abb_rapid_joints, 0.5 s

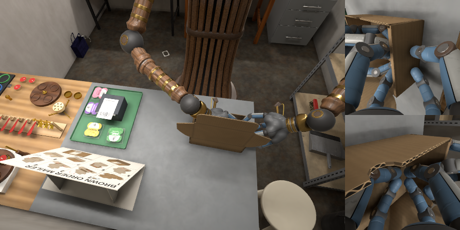R joints 35 44 -92 86 79 -47 -3, 640 140 26, 4 76 -65, 73 42 54, 14, tips 0 -16 177, 17 0 179, 0 18 179, -15 -1 177. L joints 61 69 -111 88 118 -53 -39, 643 189 59, -4 -73 -69, -68 52 -51, 43, tips 0 34 179, 30 3 177, -3 -29 177, -37 2 180. Torso joints 413. Base. Camera 1058 -45 862, -49 -12 -86, -18 98 -4
T_ROB_R: MoveAbsJ [35.3,44.3,-91.9,86.4,78.7,-47.2,-3.1], vmax, fine, tool0;
T_ROB_R: g_MoveTo 13.8;
T_ROB_R: Set_thumb [0.0,-15.9,177.4];
T_ROB_R: Set_index [17.5,-0.1,178.6];
T_ROB_R: Set_middle [0.4,17.5,179.0];
T_ROB_R: Set_ring [-14.8,-0.8,177.1];
T_ROB_L: MoveAbsJ [60.7,68.6,-110.9,87.7,118.1,-53.0,-38.6], vmax, fine, tool0;
T_ROB_L: g_MoveTo 43.4;
T_ROB_L: Set_thumb [0.0,33.9,179.2];
T_ROB_L: Set_index [29.9,2.8,177.5];
T_ROB_L: Set_middle [-3.2,-29.1,177.1];
T_ROB_L: Set_ring [-36.9,1.8,179.6];
Set_torso [412.7];
Set_base [0.0,0.0,0.0];

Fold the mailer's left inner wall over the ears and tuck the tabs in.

T_ROB_R: MoveAbsJ [35.0,44.2,-91.9,85.7,78.9,-47.3,-3.5], vmax, fine, tool0;
T_ROB_R: g_MoveTo 101.5;
T_ROB_R: Set_thumb [0.0,-71.6,176.6];
T_ROB_R: Set_index [57.9,0.5,177.7];
T_ROB_R: Set_middle [-0.3,56.5,177.9];
T_ROB_R: Set_ring [-78.9,-4.5,174.1];
T_ROB_L: MoveAbsJ [60.7,68.0,-110.7,87.0,118.4,-53.4,-39.4], vmax, fine, tool0;
T_ROB_L: g_MoveTo 73.5;
T_ROB_L: Set_thumb [0.0,45.2,179.2];
T_ROB_L: Set_index [48.1,5.1,176.8];
T_ROB_L: Set_middle [-2.9,-48.9,177.4];
T_ROB_L: Set_ring [-44.5,-0.6,178.5];
Set_torso [411.8];
